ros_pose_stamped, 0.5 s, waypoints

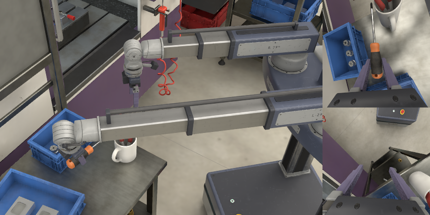R 649 -207 874, 0 0 -100, 0 100 0, 80. L 884 51 891, -12 -35 -93, -54 81 -23, 33. Camera 852 1006 2067, -18 -68 -71, -97 22 3
right_pose: {position: {x: 0.6492, y: -0.2075, z: 0.8743}, orientation: {x: 0.000, y: -1.000, z: 0.000, w: 0.001}}
right_gripper: {position: 0.0800}
left_pose: {position: {x: 0.8839, y: 0.0514, z: 0.8908}, orientation: {x: 0.271, y: -0.944, z: 0.155, w: 0.106}}
left_gripper: {position: 0.0328}

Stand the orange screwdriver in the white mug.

right_pose: {position: {x: 0.6490, y: -0.2076, z: 0.8740}, orientation: {x: 0.000, y: -1.000, z: 0.000, w: 0.000}}
left_pose: {position: {x: 0.8283, y: 0.0677, z: 0.9276}, orientation: {x: 0.085, y: -0.938, z: 0.337, w: 0.001}}
left_gripper: {position: 0.0000}
